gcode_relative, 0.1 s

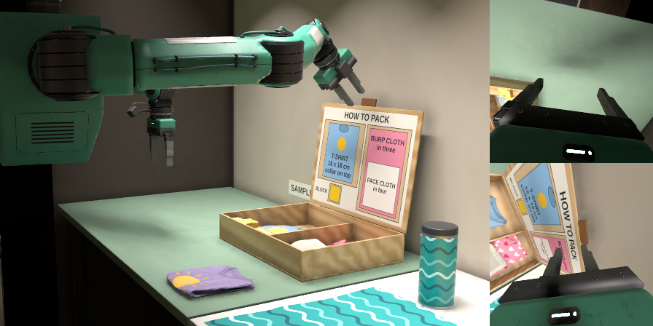R 845 6 414, 68 7 -73, 72 9 69, 38. L 395 325 220, 0 0 -100, -10 100 0, 110. Base. Camera -74 -1432 493, 38 91 -15, 92 -39 0

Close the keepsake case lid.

T1 G91 G1 X7.6 Y7.3 Z2.3 A0.0 B-0.3 C0.0 S38.3
T2 G91 G1 X-5.2 Y6.6 Z0.0
